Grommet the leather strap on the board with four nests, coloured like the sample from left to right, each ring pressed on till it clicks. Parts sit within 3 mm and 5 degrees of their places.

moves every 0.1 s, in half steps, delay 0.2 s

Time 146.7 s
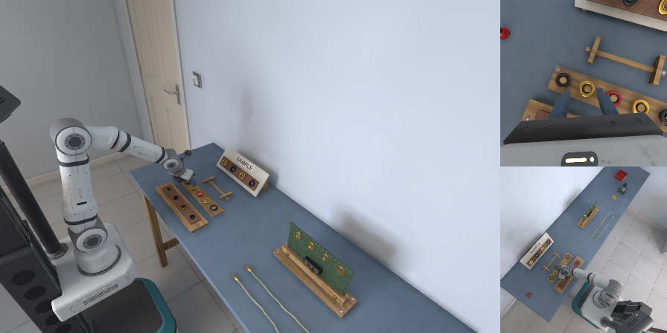C534 R431710519521588542589500455050e361605444

hold
R504504507
R511512513
R517522518
R517528518
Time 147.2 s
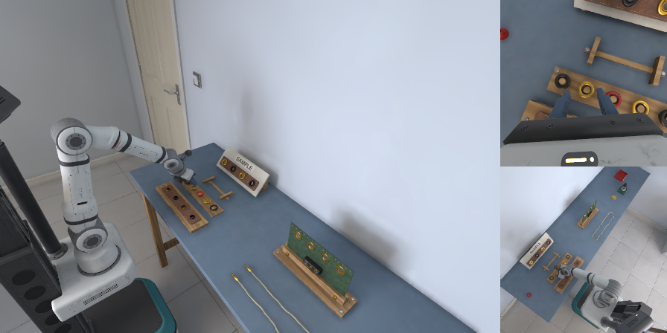C534 R431710520521588542589500455050e361605444

R512526511
R506522504
R500514500
hold
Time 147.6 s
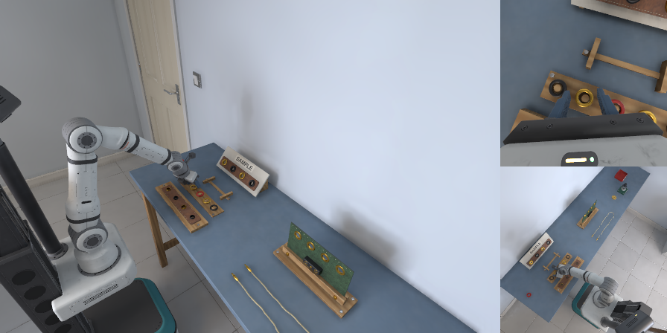C534 R434715523521588542589500455050e367606449

hold
R500498500500500500460
R500498500500500500460
R500498500500500500460
R500500500500500500460
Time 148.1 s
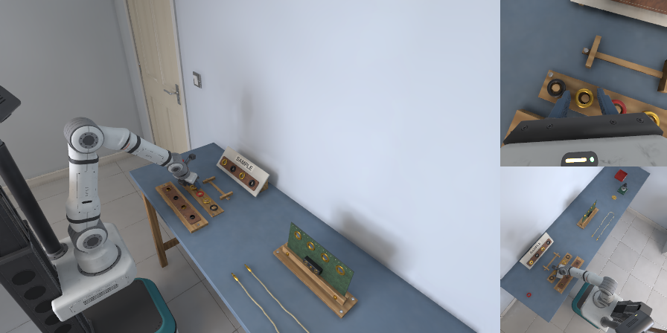C534 R434717523521588542589500455050e368607450

R500500500500500500463
hold
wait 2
R500486500
R496472499500498500500
